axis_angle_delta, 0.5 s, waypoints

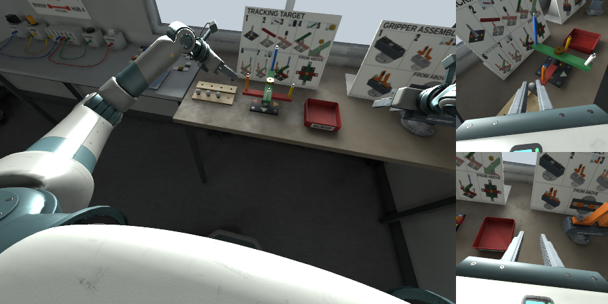R 686 -402 158, 71 -4 -71, -6 -100 0, 44. L 777 153 133, 49 -52 -70, -73 -68 0, 22. Base. Camera 123 15 567, 53 13 -84, 23 -97 0

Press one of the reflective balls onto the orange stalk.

right position: 0.0 0.0 0.0
left position: 0.8 -6.3 7.5; rotation: -0.01 -0.02 1.00 9.7; gripper: 0.0
base: 0.0 0.0 0.0
